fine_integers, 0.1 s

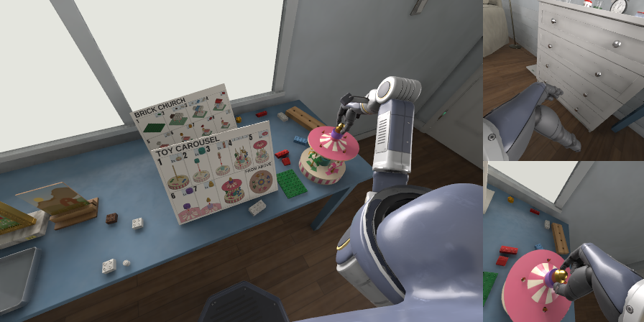R 476 -577 1007, 1 0 -100, 94 -35 1, 18, tips 15 22 125, 15 64 126, 7 45 70, -10 42 61, -22 41 55. L 45 438 629, 37 67 -64, 87 -49 0, 96, tips 15 12 123, 21 -106 124, 4 -106 125, -13 -107 122, -28 -104 102. Base. Head -22 50. Camera 103 -30 1464, 60 -24 -77, -37 -93 0
47633,-57694,100665,25813,17857,191,1784,1474,2169,12472,1519,6441,12585,696,4464,6973,-982,4217,6134,-2162,4054,5541,4540,43775,62906,-21720,-12723,-10101,9600,1503,1197,12309,2111,-10566,12424,400,-10620,12530,-1256,-10690,12154,-2816,-10437,10222,0,0,0,-3785,8746

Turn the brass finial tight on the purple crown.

47650,-57687,100686,25816,17849,184,2022,873,2069,12424,2170,6584,12535,695,4457,6887,-990,4206,6057,-2116,4060,5498,4542,43776,62902,-21724,-12731,-10106,9600,1501,1195,12309,2112,-10562,12425,400,-10616,12531,-1257,-10692,12153,-2816,-10435,10224,-2,-11,2,-3783,8746
